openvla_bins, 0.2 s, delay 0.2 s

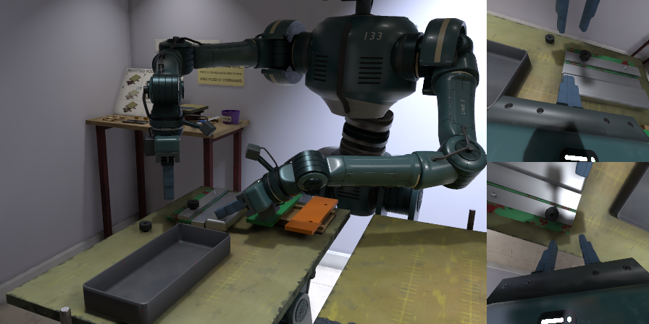R -156 58 978, -1 96 26, 15 26 -95, 42. L -43 103 956, -80 42 42, 36 -23 91, 0. Base. Camera 1271, 1 -96 -26

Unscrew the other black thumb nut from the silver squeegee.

138 125 137 127 203 149 97 128 128 128 128 128 128 0 128 128 128
